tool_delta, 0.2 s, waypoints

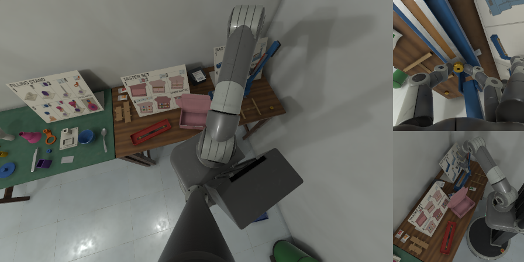R 343 809 694, 20 98 -7, 33 0 95, 21, tips 0 -23 176, 30 114 165, 0 21 178, -30 115 165. Camera 913, 0 93 36, 100 0 0

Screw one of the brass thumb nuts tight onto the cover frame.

R499500500498500492501t500498500i500507495m500502500r500507494
